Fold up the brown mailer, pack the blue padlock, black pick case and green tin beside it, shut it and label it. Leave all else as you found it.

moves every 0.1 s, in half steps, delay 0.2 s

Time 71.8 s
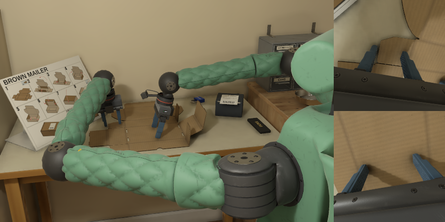C522 R484670610472596495483500599095e625599619 L437669631507597522598490517050e422635495

L509504501501500503500
L513510502
L513504502501500503500
L513502502
L512500501
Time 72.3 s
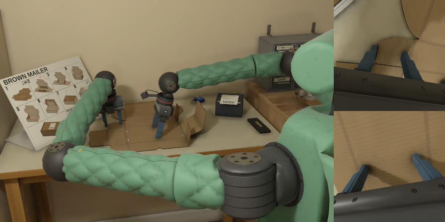C522 R484670610472596495483500599095e625599619 L438670631504597522598492517051e422636495

L511496502
L512484501501500491500
L513468502503500485500
L521450502504502472500
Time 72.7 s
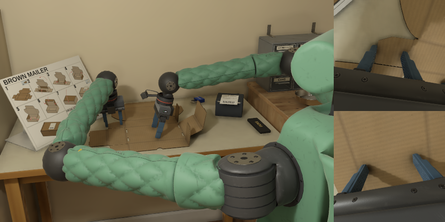C522 R484670610472596495483500599095e625599619 L439669631505597522598491517052e422636495

L528440504507502461500e504504508
Re488518499 L539444507508500459500
R501524498 L549452509508500462500
L560466511505500470500
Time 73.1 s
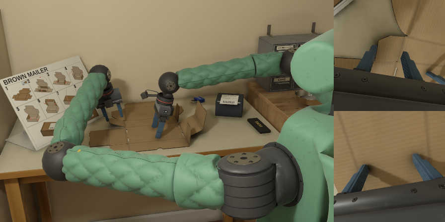C522 R484670610472596495483500599095e625599619 L442657632527593526593468516052e422635495

L567482511503500478500
L573502512
L575524514500500493494
L564550511499500497500
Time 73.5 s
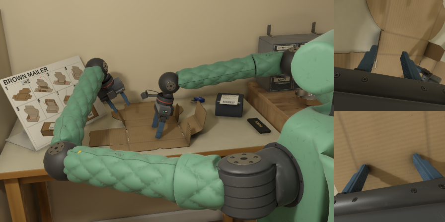C522 R484670610472596495483500599095e625599618 L454649634540587529588455515049e424637498

L551566510498500499495
L536552504500500500500e509526508
L525544502e507520507
L512528501
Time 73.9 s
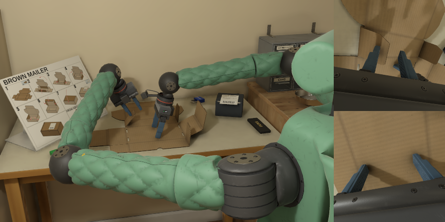C522 R484670610472596495483500599095e625599618 L465662636540587528588455516039e425642499

L503510499501500503504
L488472497496500517500
L472438491493500532510
L469414482493500539500
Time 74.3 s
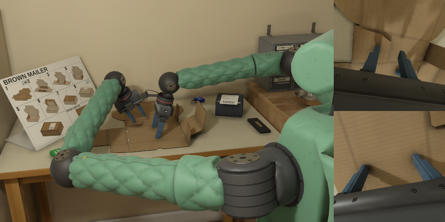C522 R484670610472596495483500599095e625599618 L466665636538588528589457516043e425641500

L467410466495500537500
L459442432501500527500e473458451
L451480403511498517500
L444498386514498512500
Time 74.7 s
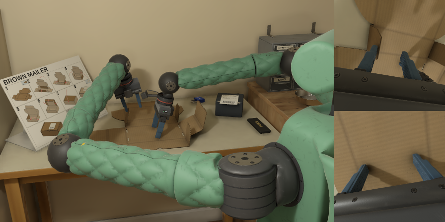C522 R484670610472596495483500599095e625599618 L459648631514596525597482517050e422628495

L441504394513498509500
L424518419508498506500
L408532451505500503500e484512427
L397550468
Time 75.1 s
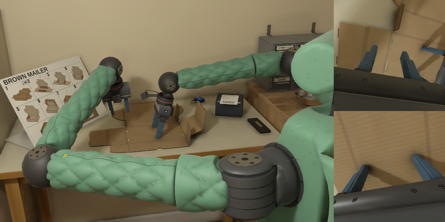C522 R484670610472596495483500599095e625599618 L443649606505594535598489517050e413630469

L405560478
L440562489
L474558495
L496544499
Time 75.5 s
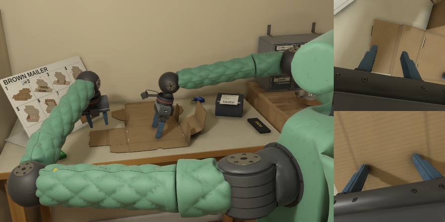C522 R484670610472596495483500599095e625599618 L423662601504593536598489517050e411634458

L501524498
L503514499
L503512499
hold
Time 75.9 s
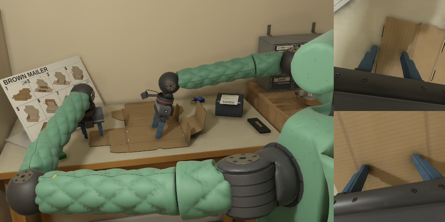C522 R484670610472596495483500599095e625599618 L422669601504593536598489517050e411637457

hold
L512506503
L521504504498500499500e502498518
L523502505e502498516
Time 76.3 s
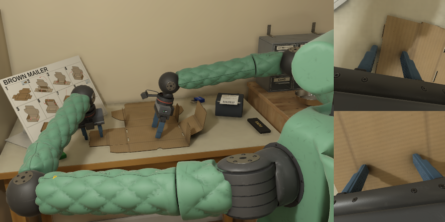C522 R484670610472596495483500599095e625599618 L422669601503593536598490517051e411637457

L517500504e503506514
L512498503
L512496503
L511486502
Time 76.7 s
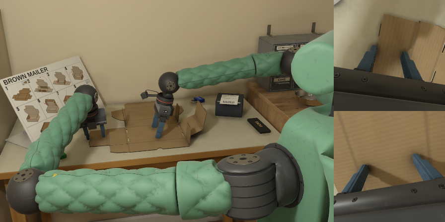C522 R484670610472596495483500599095e625599618 L424669601502594535598491517051e411636458

L512474503501500496500
L518458505503500485500
L527446506505502474500
L541438508508502467500
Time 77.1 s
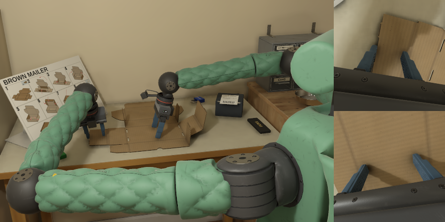C522 R484670610472596495483500599095e625599618 L424666601504594535598490518052e411635458

L553440511507502464500
L563452513507500468500
L569466515505500474500e503506517
L569482515
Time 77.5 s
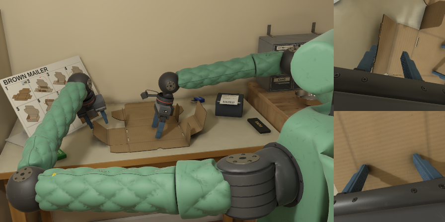C522 R484670610472596495483500599095e625599619 L433652603526588539593466516050e411635460

L565494514
L560506511500502500500
L543516507498500506495
L498520499497500519500
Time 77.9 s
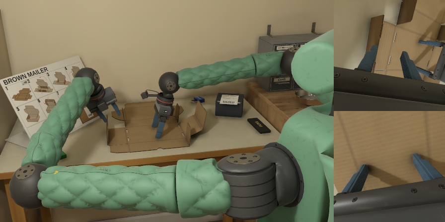C522 R484670610472596495483500599095e625599618 L445650605530586540591461516050e412635463

L453520488495500530495
L434528476494500534495
L439534472494500534500
L464522481496500521495
